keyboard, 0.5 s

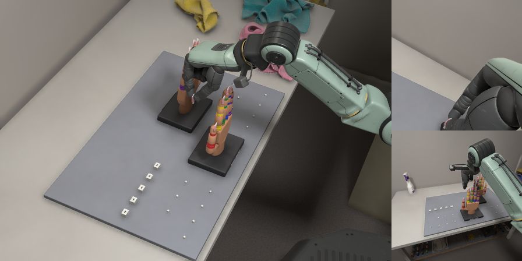R 98 949 1121, -16 98 7, -81 -17 57, 0, tips 19 48 148, 22 65 150, 8 54 76, -14 51 68. Base. Camera 1154, 7 69 72, 99 -10 0

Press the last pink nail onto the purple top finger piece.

> d70 r47 w32 e1
